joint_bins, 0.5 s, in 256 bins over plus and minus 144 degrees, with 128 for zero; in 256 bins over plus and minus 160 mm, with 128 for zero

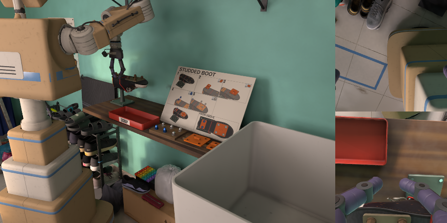R joints 121 38 -107 121 -80 20 106, 341 -257 960, 0 0 -100, 43 90 0, 20, tips 0 -19 146, 0 18 147. L joints 2 16 -35 120 34 -115 94, 272 218 727, 0 0 -100, 0 -100 0, 126, tips 0 75 146, 0 -74 147. Torso joints 460. Base. Camera -911 -860 1269, 91 24 -35, 25 -97 0

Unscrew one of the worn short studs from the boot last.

132 125 120 121 133 131 138 41 128 128 128 128 128 128 128 128 128 128 128 128 128 255 128 128 128 128 128 128 128 128 128 128
